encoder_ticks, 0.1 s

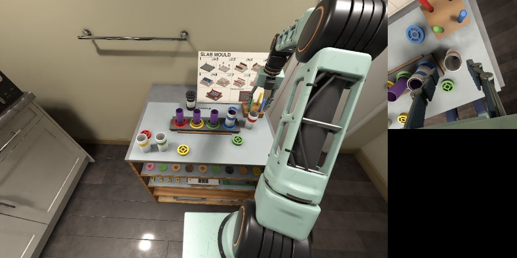R joints 20 38 5 81 -3 61 -1, 576 -162 169, 0 1 -100, -23 -97 -1, 65. Torso joints 394. Base. Camera -3 136 685, 64 1 -77, 2 -100 0
2276,2482,2106,2974,2012,2741,2032,65,394,0,0,2048

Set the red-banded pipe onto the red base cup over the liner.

2274,2489,2104,2985,2007,2719,2031,65,394,0,0,2048
